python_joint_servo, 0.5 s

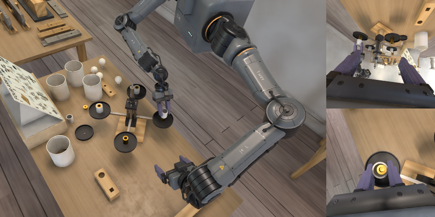R joints 49 7 -98 106 -51 -39 -108, 194 167 213, -5 49 -87, 100 9 0, 33. L joints 102 93 -125 84 -71 53 -6, 312 499 349, 7 -78 -62, 100 9 0, 94. Torso joints 561. Base. Camera 557 813 1145, -30 -56 -77, -93 34 12
right.servo_j([0.860, 0.117, -1.716, 1.858, -0.898, -0.687, -1.892])
right.gripper.move(0.033)
left.servo_j([1.779, 1.619, -2.187, 1.458, -1.244, 0.933, -0.104])
left.gripper.move(0.094)
torso.move(0.561)
base.move(0.000, 0.000, 0.000)

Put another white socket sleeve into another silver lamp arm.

right.servo_j([0.847, 0.123, -1.737, 1.833, -0.851, -0.683, -1.938])
right.gripper.move(0.000)
left.servo_j([1.779, 1.619, -2.187, 1.459, -1.245, 0.933, -0.105])
